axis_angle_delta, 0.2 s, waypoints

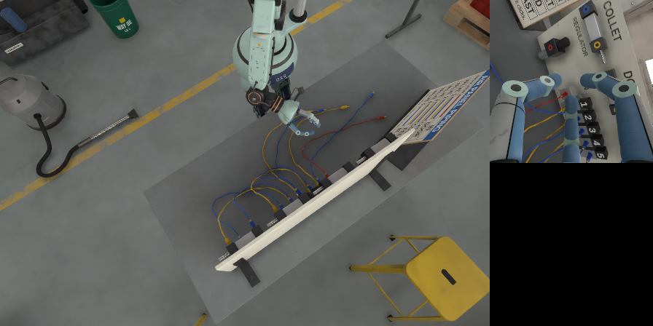R 492 -155 1084, 83 47 -32, 56 -68 47, 28, tips 0 -23 147, 19 11 147, -19 11 147. Base. Camera 835 -601 2083, -35 14 -93, 55 83 -8

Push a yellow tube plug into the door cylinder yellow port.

position: -2.1 4.6 -2.0; rotation: -0.20 0.35 0.91 8.8; gripper: 2.8; index: -0.1 0.0 0.0; middle: 0.0 0.0 -0.1
base: 0.0 0.0 0.0
